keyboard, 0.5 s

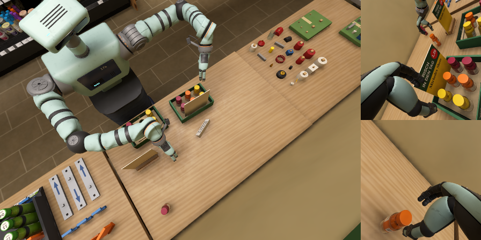R -96 810 112, 1 100 0, 58 0 -82, 54, tips 12 6 105, 18 72 105, 3 73 105. L 63 714 489, 0 100 0, 0 0 100, 45, tips 12 -10 104, 17 -68 106, 4 -68 105. Base. Camera 956, -6 95 32, 100 6 0

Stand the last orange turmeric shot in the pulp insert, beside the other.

R> f41 w2 x12 thumb 0 6 0 index 0 -8 0 middle 0 -7 0
